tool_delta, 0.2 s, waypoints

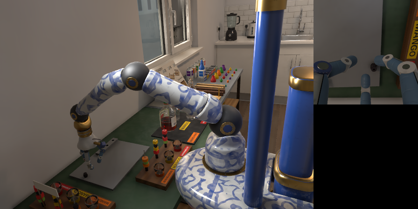R -348 619 849, 1 100 0, -86 1 -52, 36, tips 0 -26 147, 23 13 147, -22 13 146. Base. Camera 707, -4 39 92, 100 9 0

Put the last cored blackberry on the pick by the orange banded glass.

R478534515499499500501i500500500m500500500 B500500500
